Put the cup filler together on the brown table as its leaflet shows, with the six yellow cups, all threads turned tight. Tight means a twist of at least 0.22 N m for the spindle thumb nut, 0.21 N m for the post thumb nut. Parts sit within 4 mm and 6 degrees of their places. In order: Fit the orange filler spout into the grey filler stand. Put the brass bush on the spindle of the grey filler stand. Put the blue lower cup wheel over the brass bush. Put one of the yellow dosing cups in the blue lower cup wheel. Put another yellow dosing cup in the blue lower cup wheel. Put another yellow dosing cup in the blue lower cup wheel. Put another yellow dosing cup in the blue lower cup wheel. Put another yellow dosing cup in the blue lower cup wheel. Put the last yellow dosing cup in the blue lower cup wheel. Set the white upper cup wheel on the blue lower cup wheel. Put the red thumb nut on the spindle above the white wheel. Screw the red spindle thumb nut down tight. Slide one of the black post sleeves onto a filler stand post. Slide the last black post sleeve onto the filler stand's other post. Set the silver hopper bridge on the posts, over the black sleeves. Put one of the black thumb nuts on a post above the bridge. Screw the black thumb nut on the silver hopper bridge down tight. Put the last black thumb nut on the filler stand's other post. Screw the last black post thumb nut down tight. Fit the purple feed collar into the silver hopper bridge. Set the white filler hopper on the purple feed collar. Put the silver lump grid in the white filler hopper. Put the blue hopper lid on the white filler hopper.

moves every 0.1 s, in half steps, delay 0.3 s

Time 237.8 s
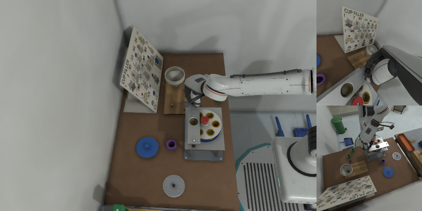C557 R515740409501600501464500593019t522547676i533587678m509588677r485561579l469559572e628650352

Rt500507498i500496499m500496499
Rt500502500i500499500m500499500
Rt500499500i500501500m500501500
Rt500499500i500501500m500501500
Rt500498500i500502500m500502500
Rt500498500i500503500m500503500
Rt500497500i499504500m500503500
Rr500499502l500499502
Rt500497500i500502500m500501500r500499505l501497504
Rm500501500r500498505l501497508
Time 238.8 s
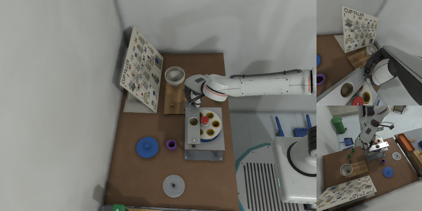C557 R515740409501600501464500593024t522544676i534590678m509590678r485561579l469559572e628650352

Rr500498509l501499505
Rt500499500l501500503
Rr500501505l501500502
Rr500500503l500500502
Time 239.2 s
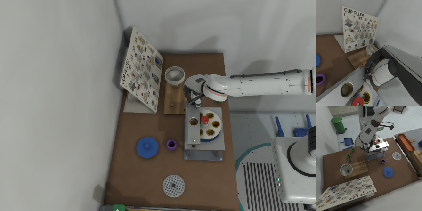C557 R515740409501600501464500593030t522541676i533593678m509593678r485559584l469556577e628650352

Rr500500503l500500502
R506500501l500500502
R519500508l501500502
R530498519498502502500
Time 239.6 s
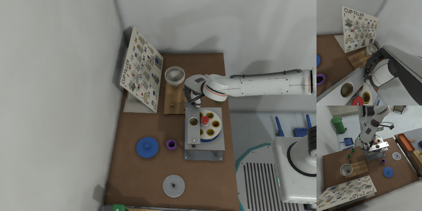C557 R515740409501600501464500593031t522540676i533593678m509593678r486558591l469556581e628650352

R523498528r500499500l501499501
R505498529
R477500508
R457500490
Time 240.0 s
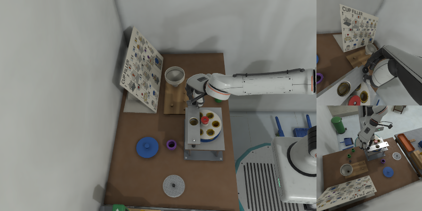C557 R519740411500600500465500594031t522540676i533593678m509593678r486558594l470556584e630649352

R447500483502500500500
R450498481t506505500
R474498461t507509500
R505500446t503506500
